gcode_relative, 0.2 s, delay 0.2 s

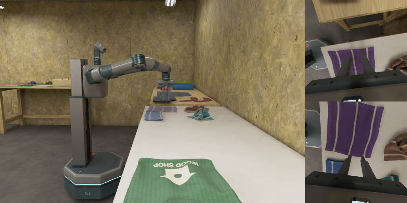R 688 -124 916, 2 0 -100, 100 -4 2, 37. L 693 110 916, 2 0 -100, 100 -3 2, 37. Base. Camera 586 -2059 1206, -1 99 -16, 100 1 0

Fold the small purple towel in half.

T1 G91 G1 X21.9 Y-3.0 Z-20.5 A0.0 B0.5 C-0.3 S37.2
T2 G91 G1 X25.6 Y-4.3 Z-20.3 A0.1 B0.5 C-0.2 S37.2
